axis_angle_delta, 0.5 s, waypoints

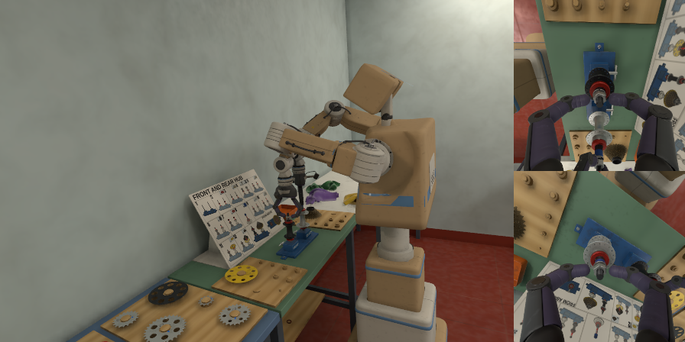R 402 -58 970, 0 0 -100, -46 89 0, 25, tips 0 -21 130, 0 21 131. L 404 73 952, 1 -1 -100, 100 4 1, 25, tips 0 21 130, 0 -21 130. Base. Camera -198 1174 1426, 54 -81 -20, -84 -53 -11

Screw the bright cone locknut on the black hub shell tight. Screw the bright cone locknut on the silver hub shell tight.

right position: 0.1 0.0 0.1; rotation: 0.00 0.00 1.00 64.7; gripper: 2.5; thumb: 0.0 0.0 0.0
left position: 0.0 -0.1 0.0; rotation: 0.00 0.01 1.00 65.2; gripper: 2.5; thumb: 0.0 0.0 0.0; index: 0.0 -0.1 0.1
base: 0.0 -0.1 -0.1
